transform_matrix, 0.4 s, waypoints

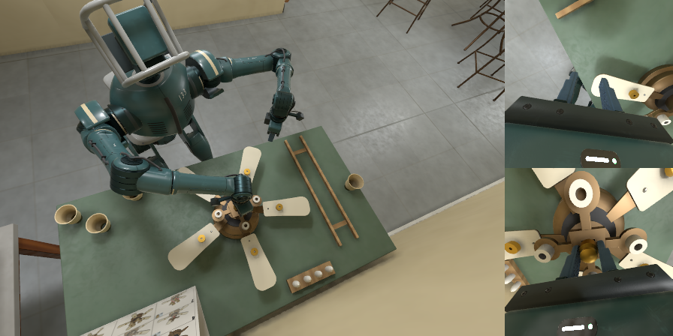R 514 -2 153, 0 0 -100, -98 21 0, 31. L 374 304 195, 0 0 -100, 57 -82 0, 40. Base. Camera 673 -197 1024, -25 36 -90, 66 74 11
right matrix: -0.206 -0.979 -0.002 0.514 -0.979 0.206 0.001 -0.002 0.000 0.002 -1.000 0.153; gripper: 0.031
left matrix: 0.819 0.573 0.001 0.374 0.573 -0.819 -0.001 0.304 0.000 0.001 -1.000 0.195; gripper: 0.040
base: 0.000 0.000 0.000

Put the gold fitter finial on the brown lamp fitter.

right matrix: -0.204 -0.979 -0.002 0.514 -0.979 0.204 0.001 -0.002 0.000 0.002 -1.000 0.153; gripper: 0.046
